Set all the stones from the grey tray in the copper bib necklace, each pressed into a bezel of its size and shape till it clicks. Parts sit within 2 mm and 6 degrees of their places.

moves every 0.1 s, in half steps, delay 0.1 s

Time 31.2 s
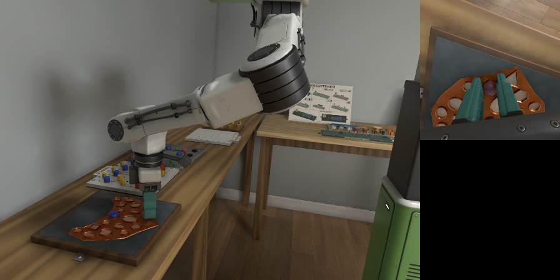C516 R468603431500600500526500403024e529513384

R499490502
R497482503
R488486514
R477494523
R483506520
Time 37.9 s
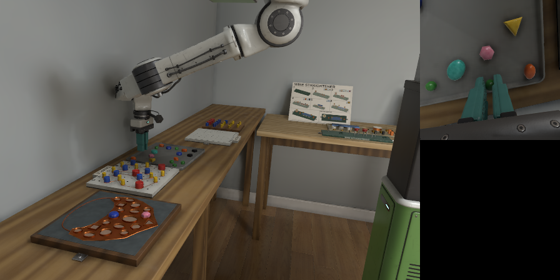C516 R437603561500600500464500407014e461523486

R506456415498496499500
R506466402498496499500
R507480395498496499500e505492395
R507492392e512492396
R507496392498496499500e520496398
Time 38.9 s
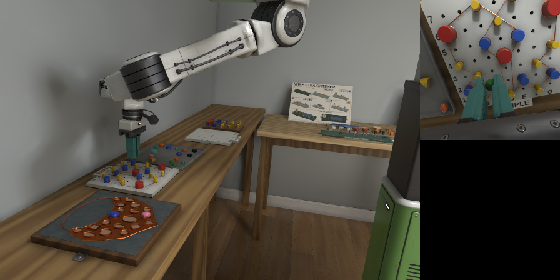C516 R440594508500600500470500405014e467519434

R506500393
R506498393500496500500e553484421
R507498392500496500500e556480424
R506500393500496500500e559484430
R506506393e561488437
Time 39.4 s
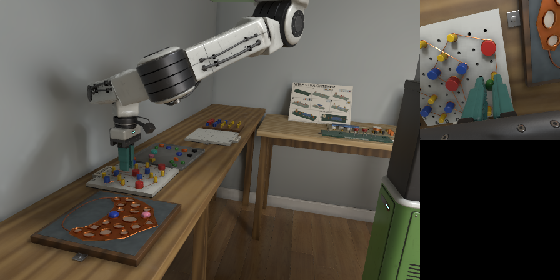C516 R442594479500600500473500404014e481516412

R506512399500496500500e560488444
R507518405e557492454
R505520422498498499500e547502467
R503518442498498499500e534504479
R502514464e519500487
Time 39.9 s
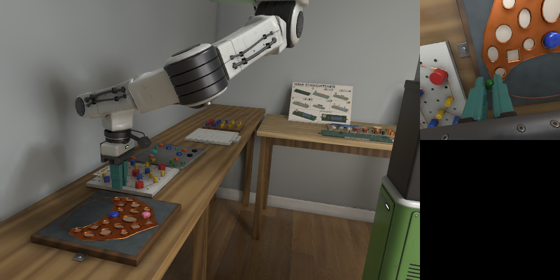C516 R443598455500600500475500403014e496514398

R502506483
hold
hold
R499500502
R499506502
R500514500
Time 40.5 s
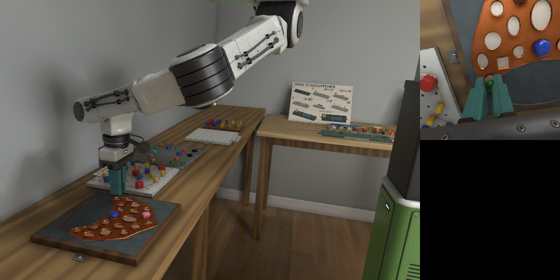C516 R443599452500600500476500403014e498514396

R500520500
R500520500
R500514500
hold
hold
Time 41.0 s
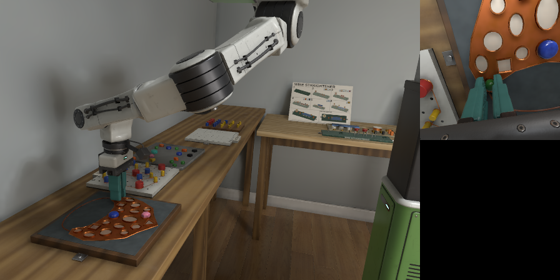C516 R443603451500600500476500403014e498517397

R502500501500500500510
R502500501500500500507
hold
R500500500
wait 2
R500498500
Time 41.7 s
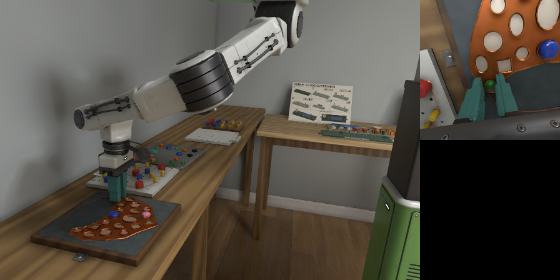C516 R443604452500600500476500403021e498517397

R502490501
R502482504
R500484516
R500494524
R501506520
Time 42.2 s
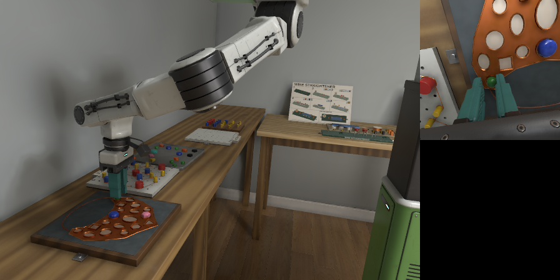C516 R443601453500600500476500403021e498516397

R501512508
R500516500
R500520500
R500520500
hold
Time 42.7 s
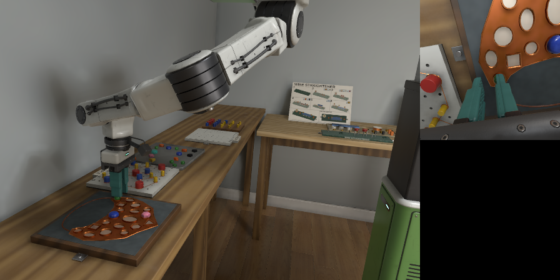C516 R443602455500600499476499403021e497517399

hold
R500504500503500500503
R500488506
R502472531e485486505
R504462562
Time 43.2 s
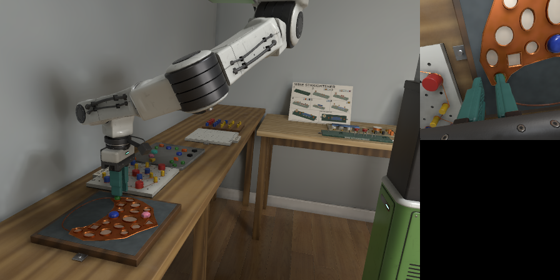C516 R443600456500600500476500403024e497517399

R506468587
R507476602
R507484610e439510558
R507492610500502500500e436510566
R507496610e441516573
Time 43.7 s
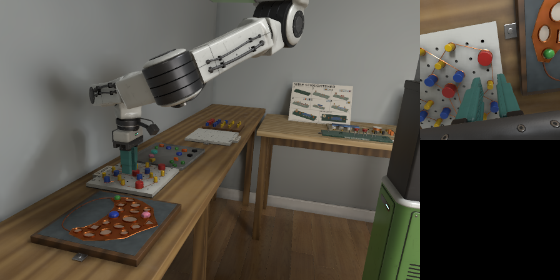C516 R445594481500600500476500403024e484516408

R507498610e444516579
R509500611
R507500613
R507500610
R507500610e461510596
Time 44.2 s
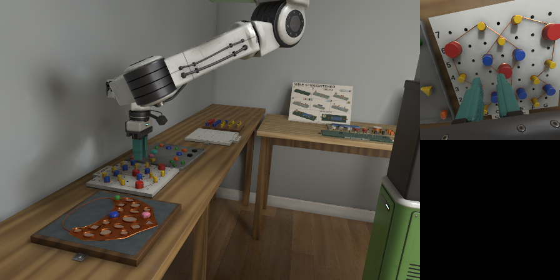C516 R446594511500600500475500403024e470521430

R507500610e464504599
R506500612e470504601
R506500612e477504605
R507498610502502501500
R507498610
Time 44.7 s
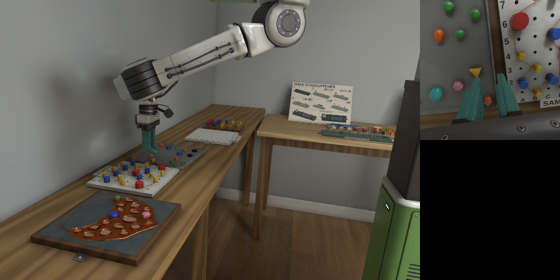C516 R448594541501600500475500403024e461523457

R507500610
R507500610e500492612
R507500610e506488612
R504506610e514490614
R507514607500502500500
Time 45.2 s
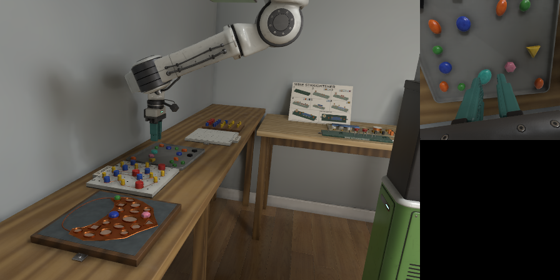C516 R450594570500600500474500403024e460522486

R506524599
R505534585
R503536564
R501530544
R500516521
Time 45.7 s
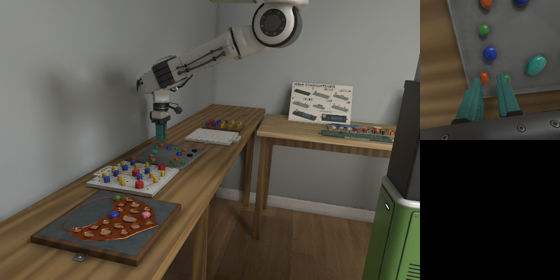C516 R452601592501600499474500404024e470522513

hold
hold
hold
R499514502
R499526502
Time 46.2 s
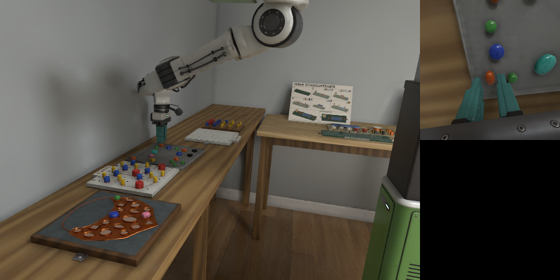C516 R451603594500600500473500404024e472522517

R500526500
R500518500
R500510500
hold
hold
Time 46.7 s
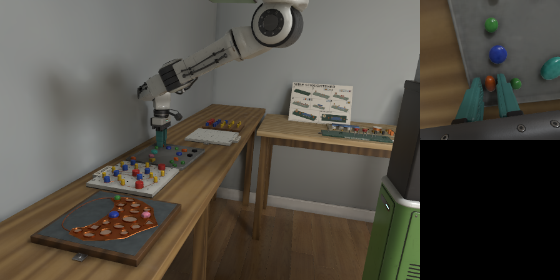C516 R451608594500600500473500404024e474524519

R500498500500500500476
hold
hold
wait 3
R500498500
R500484500
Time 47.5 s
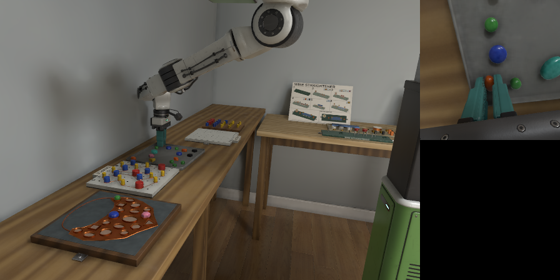C516 R451608594500600500473500404014e474524519

R501468496
R500456473e466482451
R499452443
R500452415500500500500
R501458399
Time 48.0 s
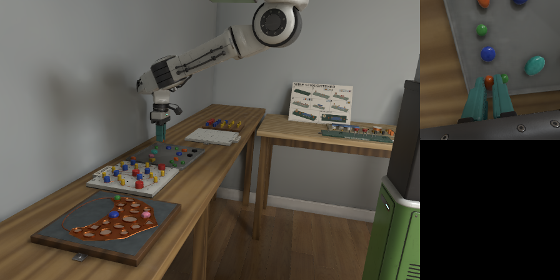C516 R451600588500600500473500404014e468522510

R501472389e465502382
R500488385e477504381
R499496382e485504383
R501500384
R501500384
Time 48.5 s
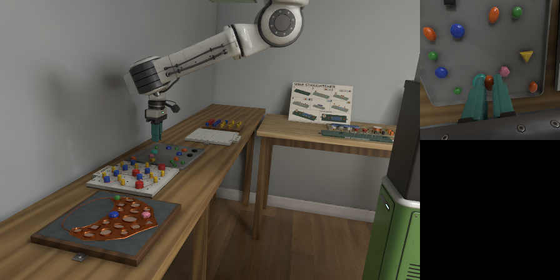C516 R451594563499600501473500404014e460522478

R501500384
R499500382e515498388
R500500385e521492391
R500500385e527488393
R500500385
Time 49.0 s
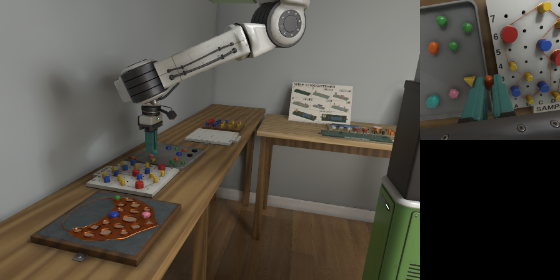C516 R451594529499600501473500404014e463523448

R500500385498498499500
R500498385
R500498385e552480405
R500500385e555474410
R500500385e561476415
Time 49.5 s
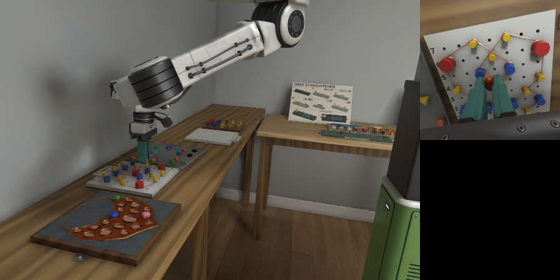C516 R451594499500600500474500403014e475520421

R501500387e566478419
R501502387e567476426
R500506388e568478435
R499514395e565484448
R500520406e558490458
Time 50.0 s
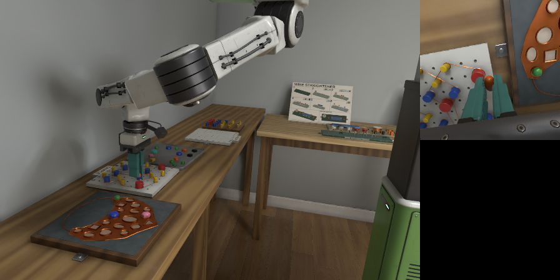C516 R451594468500600500474500403014e493514400

R500522428e544494472
R500518449
R500510473
R501504490
hold
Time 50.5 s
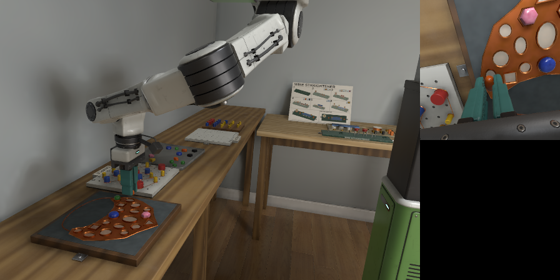C516 R451599451500600500474500403014e503513393

hold
R499508502
R499518502
R500522500
R500516500
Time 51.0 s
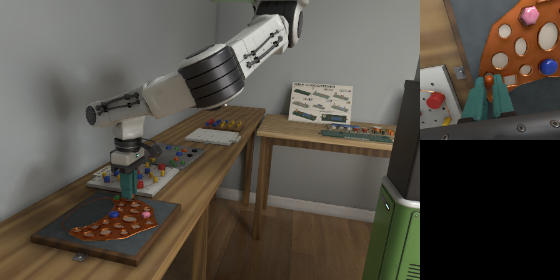C516 R451602451500600500474500403014e503514394

R500508500
hold
hold
R502500501500500500510
R502500501500500500506
hold
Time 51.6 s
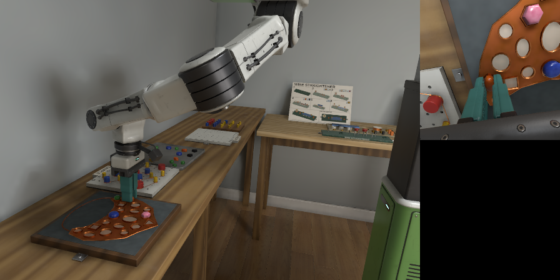C516 R451603451500600500474500403014e503515394

hold
R500498500
R500490500
R500482503
R504484514
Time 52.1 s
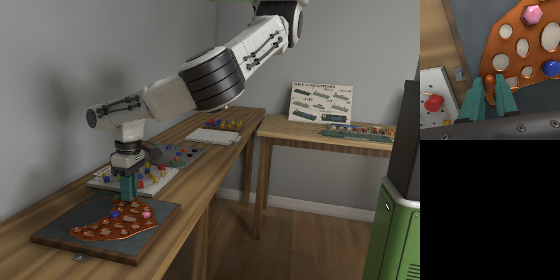C516 R451602451500600500474500403020e503515394

R507494525
R504504520
R502512507
R500516500
R501520498
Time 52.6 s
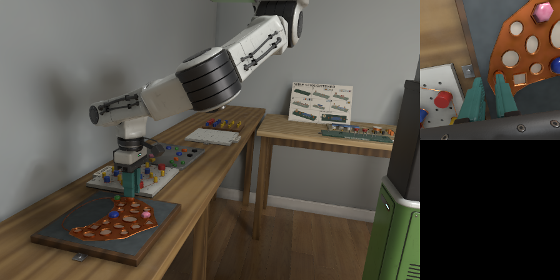C516 R452602455500600500474500403020e502515395

hold
hold
R502504501501500498504
R503488505501504498500e494488498
R510472530503520500500
R517462560502536501500
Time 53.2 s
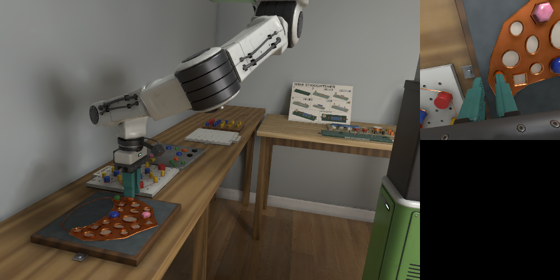C516 R452601455500600499473499404020e501515395

R523466586500550500500
R526474600500556500500
R530484609500560500500e424492556
R530494611500560500500
R530498611500560500500
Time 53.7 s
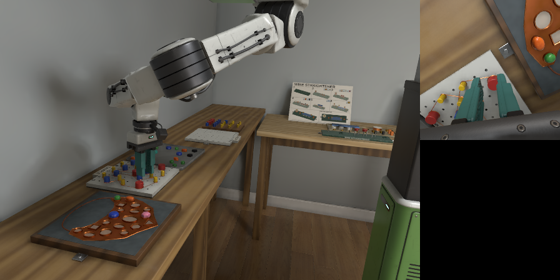C516 R458594477500600500434500425024e487511404

R531500610501560498500
R530500609500560500500
R530500609500558500500e434502599
R530506609500558500500e440502607
R528514607500558500500e450508611
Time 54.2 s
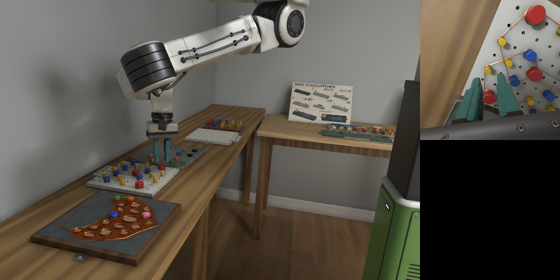C516 R466594507500600500404500470024e468513427

R525526599500556500500
R523534586500550500500
R517534563502540501500
R513528543503528500500
R507516522501514498500
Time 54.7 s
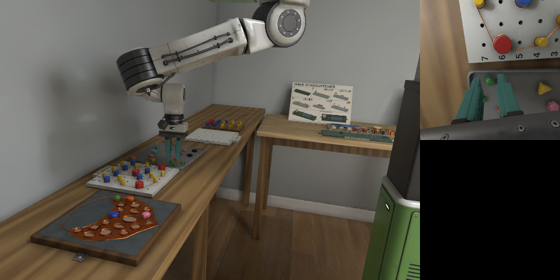C516 R472601531500600499402500518024e459517453

R502504507500506500500
hold
hold
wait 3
R498500499
hold
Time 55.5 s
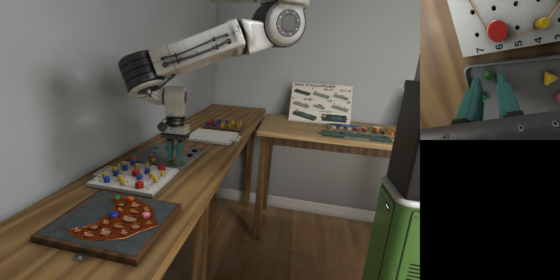C516 R473603534500600500403500525024e459518456

hold
hold
R503512500
R503524500
R503526500
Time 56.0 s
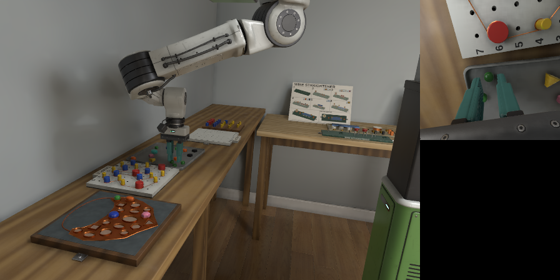C516 R473604533500600500403500524024e459519456

R500518500
R500510500
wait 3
R500498500500500500476
hold
hold
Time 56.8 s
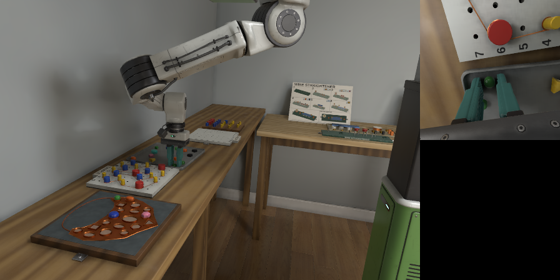C516 R473608533500600500403500525024e460521457

hold
hold
hold
R500492500
R500476500e493482499
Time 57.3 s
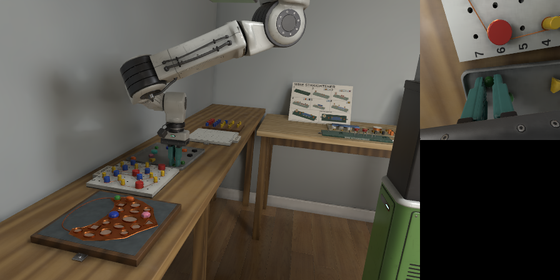C516 R473608533500600500403500525014e460521457

R496462486500494500500e492474482
R487454460500486500500e498470453
R477452435500478500500e507468426
R470454415500474500500e517464405
R467466402500472500500e527468396
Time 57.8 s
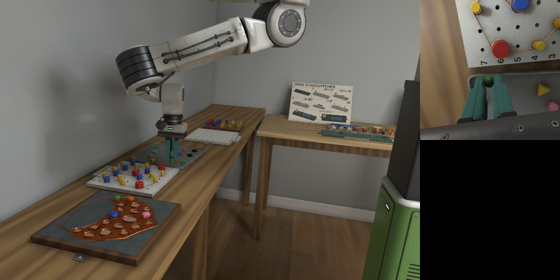C516 R471600528500600500402500518014e460515448

R465482395498472499500e537474394
R463494393498472499500e545478401
R463498393500472500500e552482407
R463498393500470500500e555480413
R463500393500470500500e557480420
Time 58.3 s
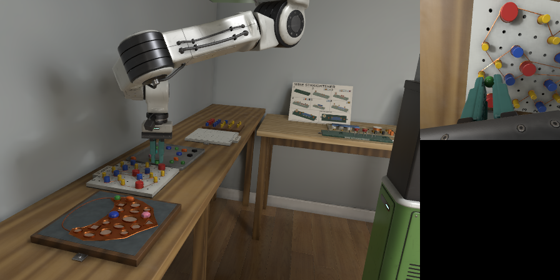C516 R461594498500600500401500490014e470508421

R463500393500472500500
R463500393500472500500
R462498395500472500500
R462500395499470502500e554484451
R463500393499470502500e550484459
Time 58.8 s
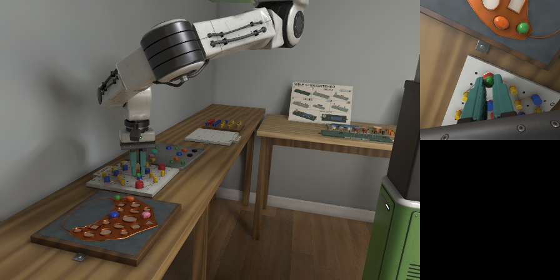C516 R451594470500600501407500464014e486504402

R463500393500472500500e546490466
R463498393500472500500e545496470
R463498393500472500500e541498475
R463500393499470502500e533498481
R463504393499470502500e525502487
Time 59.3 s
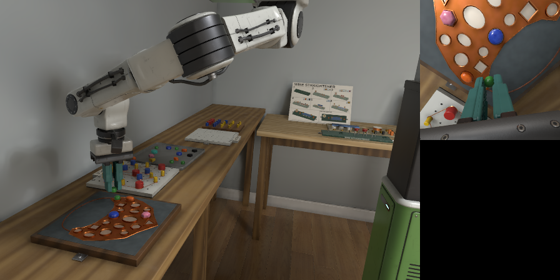C516 R441593442500600500420500440014e499501392

R465510400500472500500e517512493
R467518407500474500500e510516498
R472522422499478502500
R479520442499484502500
R489514464500490500500
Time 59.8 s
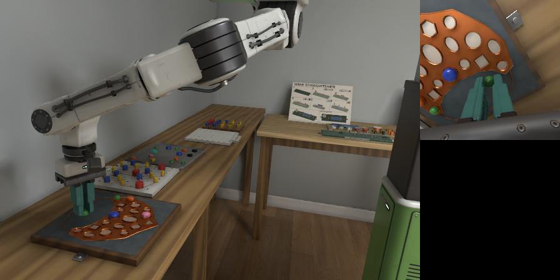C516 R432597416500600500437500422014e503504391

hold
hold
hold
R500500500
R500506500
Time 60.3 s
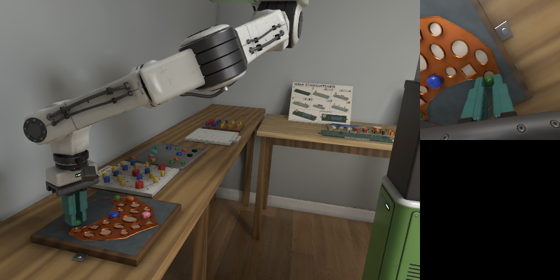C516 R431599411500600500440500420014e503506391

R502516501
R502520501
R502518501
R499512502
R499506502
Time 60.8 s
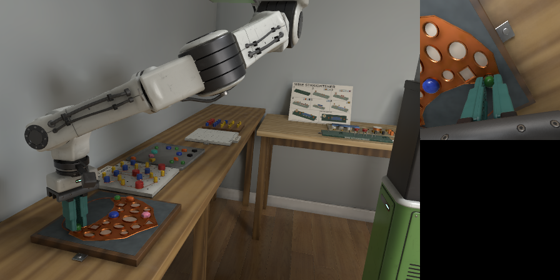C516 R431602411500600500440500420014e503508392

hold
hold
R500500500500500500510
R500500500500500500506
hold
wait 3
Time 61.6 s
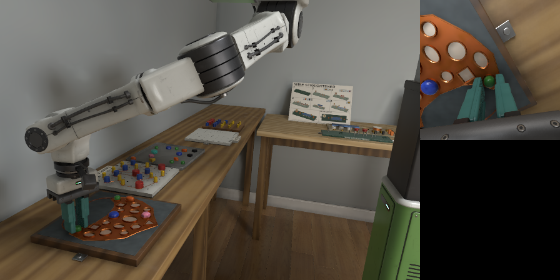C516 R431603412500600500440500420020e503509392

R502494501
R502486501
R506484505
R517490515
R518498516e505488494
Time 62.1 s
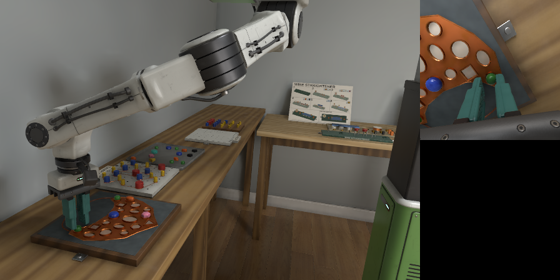C516 R432601413500600500440500420020e503508392

R511508509e501498498
R500514503e500508503
R500518500e499512504
R500518500
hold
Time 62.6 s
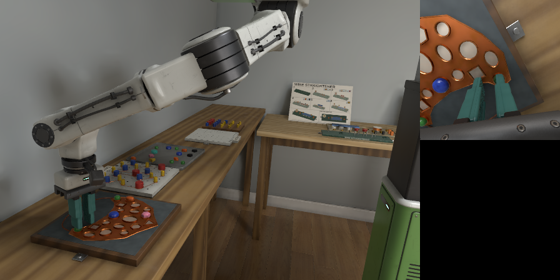C516 R433602414500600500441500420020e504507391

hold
R502502501500500500504
R502488507
R508472531503498500500
R515462559503494500500
R522466584500490500500e489478501
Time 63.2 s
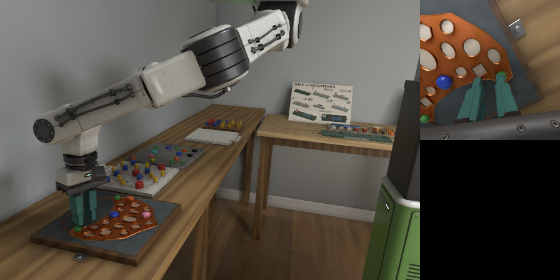C516 R434599417500600500441500419024e504506390

R526474598500490500500e478480507
R528484602500490500500e474490512
R528492604501490498500e469502518
R530496606501490498500e462510525
R528498607500490500500e458514530
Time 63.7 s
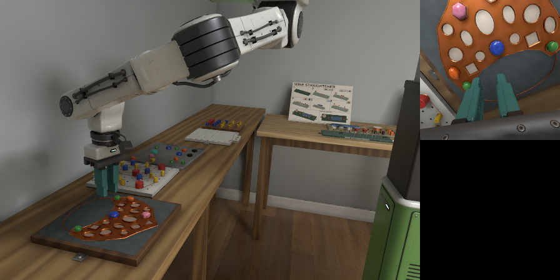C516 R441594442500600500449500414024e499502393

R528500607500490500500e453516536
R530500606500490500500
R528500604500488500500
R528500604501488498500
R528500604501490498500e447522557
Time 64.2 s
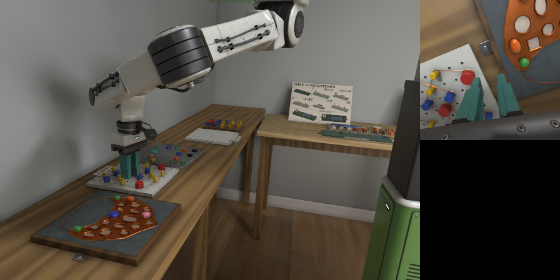C516 R448593470499600500457500410024e487507402

R530500606500490500500
R528500607500490500500
R530500606500490500500
R528498604500490500500e453526581
R530498606500490500500e456524586
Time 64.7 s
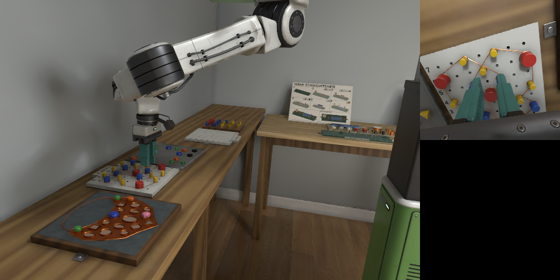C516 R456594498500600500466500406024e473515420

R530500606500490500500e460526590
R528500604502490501500e468526594
R528500604502488501500e472524598
R528498604500488500500e477520599
R528500607500490500500e483520605
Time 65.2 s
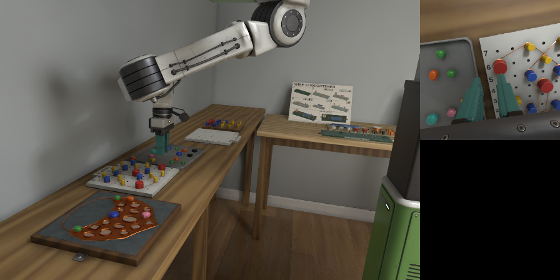C516 R463593526500600500476500403024e463521445

R530500606500490500500e488516604
R530500606502490501500e494512604
R528500604502490501500e500510603
R528506604501490498500e507510604
R528514602501490498500e515512601
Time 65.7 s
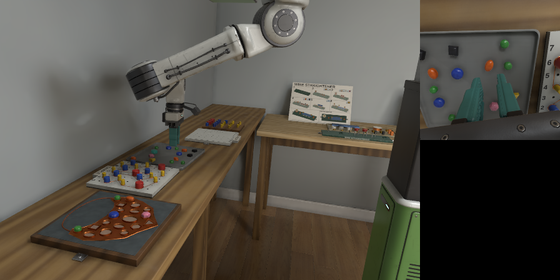C516 R471594554500600500485500401024e461525473

R524526593502490501500e522514594
R522534581502492501500e525514581
R517534563502494501500
R511528542502494501500
R504516520
